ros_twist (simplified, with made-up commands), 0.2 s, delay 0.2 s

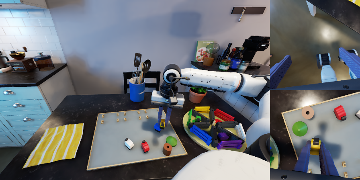R 329 -418 108, 0 0 -100, 83 55 0, 21. L 396 194 200, 0 0 -100, 0 -100 0, 128. Base. Head -42 31. Camera 137 -60 525, 64 -57 -51, -67 -74 0

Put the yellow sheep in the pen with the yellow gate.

right_twist: {linear: {x: -0.082, y: -0.227, z: 0.007}, angular: {x: -0.01, y: 0.02, z: -1.04}}
right_gripper: {position: 0.000}
left_twist: {linear: {x: 0.000, y: 0.000, z: 0.000}, angular: {x: 0.00, y: 0.00, z: 0.00}}
left_gripper: {position: 0.128}
cmd_vel: {linear: {x: 0.000, y: 0.000}, angular: {z: 0.00}}
head: {pan: 0.00, tilt: 0.00}
